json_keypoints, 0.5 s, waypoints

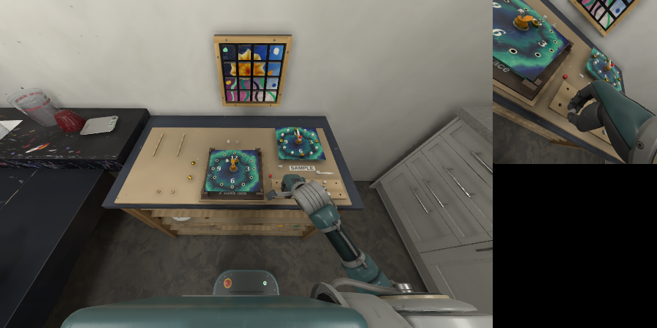R 417 -161 853, 1 0 -100, 100 -1 1, 3, tips 16 37 123, 23 54 125, 6 55 125, -9 40 59, -21 40 53. Base. Head 0 54. Camera 125 -4 1454, 59 0 -81, 0 -100 0
{"arm": {"points": [415.8, -160.2, 972.9, 405.9, -160.5, 852.7, 428.8, -160.6, 853.0], "thumb": [15.8, 36.8, 123.3], "index": [23.5, 54.0, 125.2], "middle": [5.7, 55.3, 125.4], "ring": [-9.5, 40.0, 59.0], "little": [-21.1, 39.9, 53.4]}, "base": [0.0, 0.0, 0.000], "head": [-0.001, 0.941]}

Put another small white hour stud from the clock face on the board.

{"arm": {"points": [457.4, -210.6, 975.4, 448.8, -210.8, 855.3, 468.8, -210.9, 855.5], "thumb": [15.8, 50.8, 118.3], "index": [21.6, 46.1, 122.2], "middle": [5.4, 47.1, 121.8], "ring": [-10.4, 41.7, 56.7], "little": [-21.2, 41.2, 51.5]}}
